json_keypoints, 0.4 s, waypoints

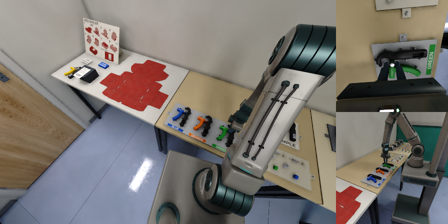R 419 -99 871, 0 -1 -100, -98 17 0, 19. Base. Camera -9 170 1563, 53 16 -84, 29 -96 0
{"arm": {"points": [419.1, -97.5, 991.3, 437.8, -102.3, 871.3, 399.4, -95.5, 871.3]}, "base": [0.0, 0.0, 0.000]}

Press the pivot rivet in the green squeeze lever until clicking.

{"arm": {"points": [418.9, -97.3, 998.1, 437.8, -102.1, 878.0, 399.4, -95.3, 878.1]}}
